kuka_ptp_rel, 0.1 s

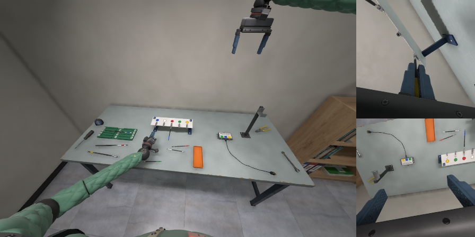R joints 124 47 -108 92 -67 97 -137, 800 -297 741, 0 0 -100, 0 100 0, 110. L joints 16 41 -49 98 -61 -35 146, 799 243 119, 99 -12 -6, 5 74 -67, 5. Torso joints 914. Camera 147 3 880, 74 3 -67, 4 -100 0

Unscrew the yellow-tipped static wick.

L: PTP_REL {A1 -0.20, A2 -0.18, A3 0.29, A4 -0.13, A5 -0.65, A6 0.23, A7 1.16}
L: GRIP(16.4)
